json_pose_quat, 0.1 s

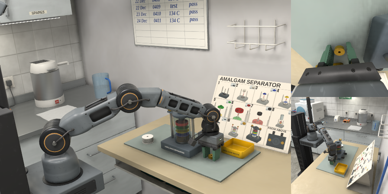R 567 -345 22, 0 -1 -100, -1 100 -1, 37. Base. Camera -457 -1121 690, 63 72 -29, 73 -68 -9
{"arm": {"position": [0.567, -0.345, 0.022], "rotation": [0.002, -0.007, 1.000, -0.003], "gripper": 0.037}, "base": [0.000, 0.000, 0.000]}

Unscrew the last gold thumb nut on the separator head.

{"arm": {"position": [0.563, -0.344, 0.042], "rotation": [0.002, 0.015, 1.000, -0.003]}}
